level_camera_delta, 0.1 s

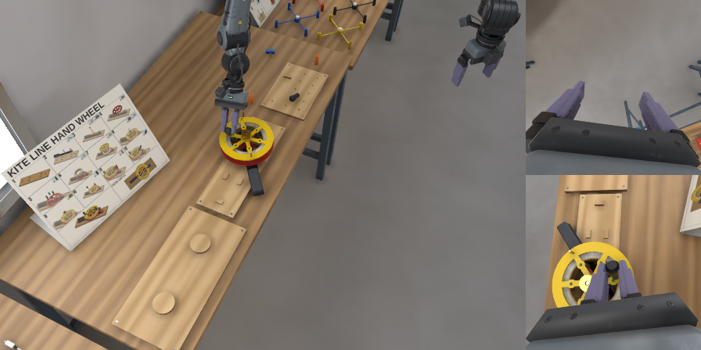R -113 1176 1038, -12 85 -52, -97 -1 22, 21. L 595 979 1062, 0 100 0, 94 0 34, 94. Base. Camera 2097, 0 81 59, 100 0 0

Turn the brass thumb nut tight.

R491501528519470498479 L500500500 B500500500
